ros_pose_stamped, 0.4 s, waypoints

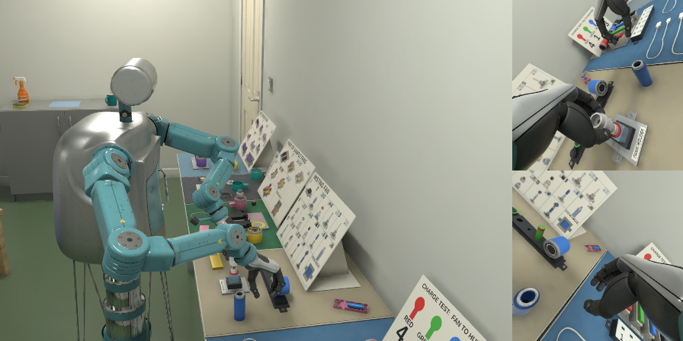R 482 -301 133, 0 0 -100, 97 26 0, 28, tips 16 25 124, 24 68 125, 6 68 125. L 388 -70 110, 0 0 -100, -94 34 0, 26, tips 15 -26 124, 24 -67 125, 6 -67 125. Base. Camera 440 -1494 920, 1 94 -34, 100 0 2
right_pose: {position: {x: 0.4823, y: -0.3008, z: 0.1328}, orientation: {x: 0.607, y: 0.794, z: -0.001, w: 0.001}}
right_gripper: {position: 0.0279}
right_thumb: {thumb_x: 0.0155, thumb_y: 0.0254, thumb_z: 0.1240}
right_index: {index_x: 0.0240, index_y: 0.0685, index_z: 0.1253}
right_middle: {middle_x: 0.0063, middle_y: 0.0682, middle_z: 0.1250}
left_pose: {position: {x: 0.3884, y: -0.0696, z: 0.1101}, orientation: {x: 0.574, y: -0.819, z: 0.000, w: 0.000}}
left_gripper: {position: 0.0256}
left_thumb: {thumb_x: 0.0152, thumb_y: -0.0263, thumb_z: 0.1241}
left_index: {index_x: 0.0239, index_y: -0.0666, index_z: 0.1251}
left_middle: {middle_x: 0.0058, middle_y: -0.0673, middle_z: 0.1251}
base: {forward: 0.0000, left: 0.0000, turn_left: 0.000}

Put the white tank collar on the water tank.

right_pose: {position: {x: 0.4825, y: -0.3008, z: 0.1327}, orientation: {x: 0.607, y: 0.794, z: -0.001, w: 0.001}}
right_gripper: {position: 0.0290}
right_thumb: {thumb_x: 0.0155, thumb_y: 0.0248, thumb_z: 0.1240}
right_index: {index_x: 0.0240, index_y: 0.0688, index_z: 0.1252}
right_middle: {middle_x: 0.0063, middle_y: 0.0691, middle_z: 0.1246}
left_pose: {position: {x: 0.3885, y: -0.0695, z: 0.1031}, orientation: {x: 0.571, y: -0.821, z: 0.001, w: 0.000}}
left_gripper: {position: 0.0101}
left_thumb: {thumb_x: 0.0172, thumb_y: -0.0513, thumb_z: 0.1151}
left_index: {index_x: 0.0219, index_y: -0.0546, index_z: 0.1213}
left_middle: {middle_x: 0.0057, middle_y: -0.0552, middle_z: 0.1200}
base: {forward: 0.0002, left: -0.0003, turn_left: 0.000}
